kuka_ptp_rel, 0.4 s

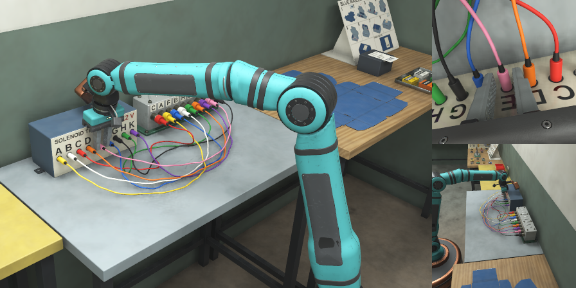R joints -7 12 89 -4 70 22, 810 73 71, 17 -5 -99, 25 97 0, 22. Camera -126 1131 865, 41 -77 -49, -86 -50 6

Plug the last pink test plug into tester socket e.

PTP_REL {A1 -1.85, A2 -5.36, A3 0.33, A4 -0.21, A5 5.18, A6 1.56}
GRIP(62.3)
